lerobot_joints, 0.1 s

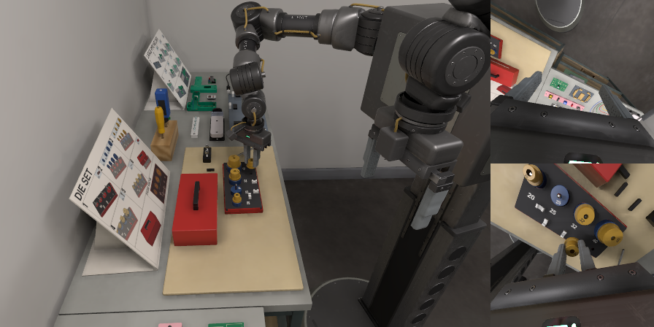R joints 87 49 -115 123 -68 -16 -53, 392 -321 106, 0 0 -100, 56 -83 0, 23. L joints 146 34 -121 136 -60 34 -171, 371 230 422, 0 0 -100, 0 100 0, 110. Torso joints 873. Base. Camera 713 523 755, -27 -76 -59, -95 32 2
{"right_j1.pos": 87.3, "right_j2.pos": 49.4, "right_j3.pos": -115.2, "right_j4.pos": 123.2, "right_j5.pos": -67.5, "right_j6.pos": -15.9, "right_j7.pos": -52.9, "right_grip.pos": 21, "left_j1.pos": 146.2, "left_j2.pos": 33.7, "left_j3.pos": -120.8, "left_j4.pos": 135.6, "left_j5.pos": -59.8, "left_j6.pos": 34.3, "left_j7.pos": -171.4, "left_grip.pos": 100, "t1.pos": 872.8, "forward.pos": 0.0, "left.pos": 0.0, "turn_left.pos": 0.0}

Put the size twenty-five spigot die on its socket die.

{"right_j1.pos": 87.6, "right_j2.pos": 42.7, "right_j3.pos": -113.1, "right_j4.pos": 115.7, "right_j5.pos": -68.1, "right_j6.pos": -12.1, "right_j7.pos": -52.8, "right_grip.pos": 1, "left_j1.pos": 146.2, "left_j2.pos": 33.7, "left_j3.pos": -120.8, "left_j4.pos": 135.5, "left_j5.pos": -59.8, "left_j6.pos": 34.3, "left_j7.pos": -171.5, "left_grip.pos": 100, "t1.pos": 872.9, "forward.pos": 0.2, "left.pos": 0.0, "turn_left.pos": 0.0}
